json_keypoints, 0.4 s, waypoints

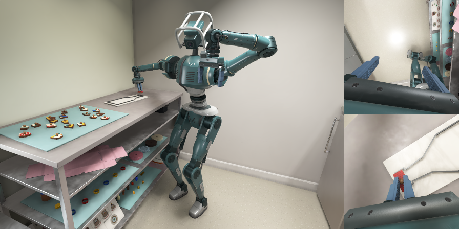R 61 -669 931, 2 40 -91, 100 -5 0, 11. L 318 375 1180, 0 0 -100, 0 -100 0, 110. Base. Camera 1074 971 1335, -62 -71 -32, -76 65 3
{"right": {"points": [58.6, -717.2, 1041.0, 45.2, -667.9, 931.3, 76.2, -669.5, 931.2]}, "left": {"points": [317.7, 375.0, 1299.6, 318.0, 310.0, 1179.6, 317.8, 440.0, 1179.6]}, "base": [0.0, 0.0, 0.000]}

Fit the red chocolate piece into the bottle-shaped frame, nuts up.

{"right": {"points": [62.0, -714.6, 1021.6, 49.4, -665.4, 911.8, 79.0, -666.9, 911.8]}, "left": {"points": [317.9, 375.0, 1299.6, 318.2, 310.1, 1179.6, 318.0, 440.1, 1179.6]}, "base": [0.4, 0.1, 0.000]}
